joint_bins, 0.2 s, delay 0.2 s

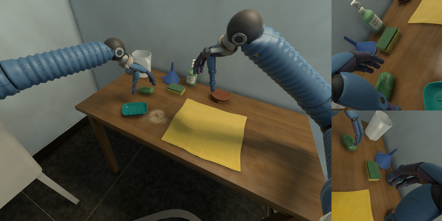R joints 60 63 -28 131 -117 99 -130, 595 -348 975, 0 0 -100, 100 0 0, 116, tips 15 -27 139, 23 111 142, 6 111 142, -11 111 137. L joints 95 22 -87 88 87 -58 0, 786 -110 841, -3 5 -100, -40 92 5, 111, tips 13 -6 147, 25 -131 135, 6 -135 140, -13 -132 133. Torso joints 241. Camera 141 -30 1287, 69 -25 -68, -30 -95 4

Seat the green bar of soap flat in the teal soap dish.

128 128 128 128 128 128 128 255 128 128 128 128 128 128 128 128 128 128 128 128 124 120 136 110 145 116 85 244 128 128 128 128 128 128 128 128 128 128 128 128 128
